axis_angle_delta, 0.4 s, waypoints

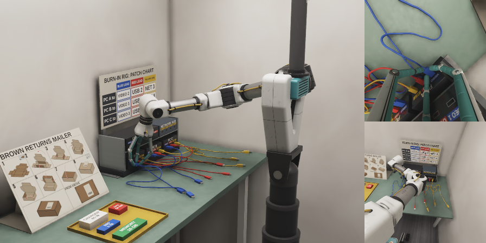R 722 -84 59, 24 1 -97, 95 19 24, 17, tips 0 -10 200, 16 9 201, -11 11 198. Base. Camera -510 1583 781, 50 -83 -25, -86 -51 0

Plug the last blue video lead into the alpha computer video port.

position: -5.7 -1.4 6.3; rotation: -0.07 0.19 0.98 4.6; gripper: 1.6; thumb: 0.0 0.1 -0.1; index: 0.1 0.0 -0.1; middle: 0.0 -0.7 0.2
base: 0.0 0.0 0.0
